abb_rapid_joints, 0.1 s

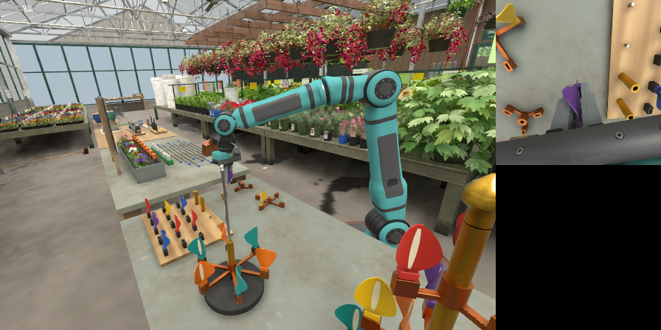R joints 56 8 97 2 72 45, 451 -556 139, 6 -2 -100, 98 -20 6, 9. Base. Camera 1072 18 509, -75 -56 -35, -58 81 -5
MoveAbsJ [55.7,7.7,97.3,2.4,72.1,44.9], vmax, fine, tool0;
g_MoveTo 9.3;
Set_base [0.0,0.0,0.0];

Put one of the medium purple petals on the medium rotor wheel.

MoveAbsJ [55.7,1.3,104.5,2.6,71.6,41.3], vmax, fine, tool0;
g_MoveTo 0.1;
Set_base [0.0,0.1,0.0];
